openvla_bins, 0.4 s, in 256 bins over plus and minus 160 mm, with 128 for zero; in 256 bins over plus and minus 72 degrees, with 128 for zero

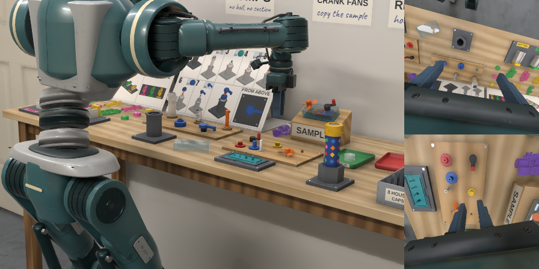R 223 -65 1967, -2 97 26, 42 -23 88, 23. L -179 -295 2063, -1 97 26, -77 -18 62, 110. Base. Camera 562, 1 -97 -26

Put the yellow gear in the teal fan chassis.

128 151 135 128 150 133 54 128 128 128 128 128 128 255 128 128 128
